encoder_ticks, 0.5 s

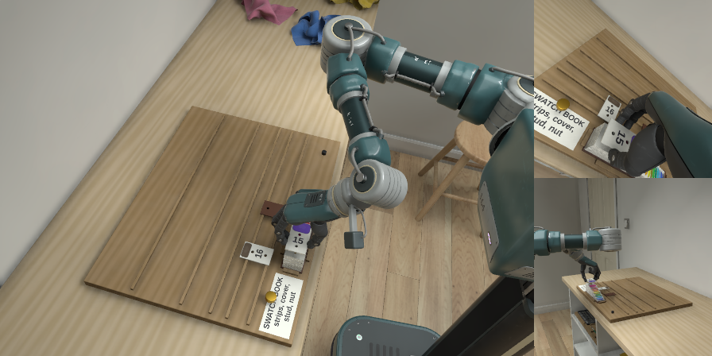R joints 90 24 -101 131 49 -98 114, 409 25 94, 0 0 -100, 99 -11 0, 35, tips 15 21 124, 24 71 125, 7 72 125, -10 42 56, -22 41 51. Torso joints 701. Base. Camera 442 506 815, 6 -65 -75, -98 -17 7
3072,2316,900,3539,2606,935,3347,35,15,21,124,24,71,125,7,72,125,-10,42,56,-22,41,51,701,0,0,2048

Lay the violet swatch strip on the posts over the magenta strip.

3064,2315,892,3538,2592,939,3350,20,16,39,120,23,63,123,6,64,123,-10,42,56,-21,41,51,701,0,0,2048
